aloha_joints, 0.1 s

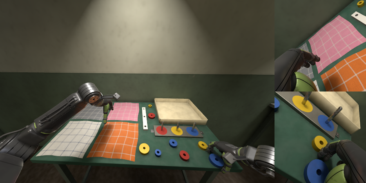R joints 46 96 -62 129 -124 47 -132, 386 -375 815, 0 1 -100, 100 1 0, 73, tips 15 3 124, 24 91 126, 6 91 125, -10 40 66, -21 39 60. L joints 72 41 -51 106 53 -98 49, 534 189 952, 0 0 -100, -100 0 0, 96, tips 15 12 123, 21 -106 124, 4 -106 125, -13 -107 122, -28 -104 102. Torso joints 311. Base. Camera 113 2 1311, 90 4 -44, 4 -100 0
[1.265, 0.712, -0.889, 1.858, 0.916, -1.702, 0.857, 1.00, 0.015, 0.012, 0.123, 0.021, -0.106, 0.124, 0.004, -0.106, 0.125, -0.013, -0.107, 0.122, -0.028, -0.104, 0.102, 0.810, 1.670, -1.077, 2.246, -2.164, 0.822, -2.298, 0.76, 0.015, 0.003, 0.124, 0.024, 0.091, 0.126, 0.006, 0.091, 0.125, -0.010, 0.040, 0.066, -0.021, 0.039, 0.060, 0.311, 0.000, 0.000, 0.000]

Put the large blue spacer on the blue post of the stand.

[1.265, 0.712, -0.889, 1.858, 0.916, -1.702, 0.857, 1.00, 0.015, 0.012, 0.123, 0.021, -0.106, 0.124, 0.004, -0.106, 0.125, -0.013, -0.107, 0.122, -0.028, -0.104, 0.102, 0.810, 1.669, -1.076, 2.244, -2.159, 0.823, -2.301, 0.74, 0.015, 0.005, 0.124, 0.024, 0.089, 0.126, 0.007, 0.088, 0.125, -0.010, 0.040, 0.066, -0.021, 0.039, 0.060, 0.311, 0.000, 0.000, 0.000]
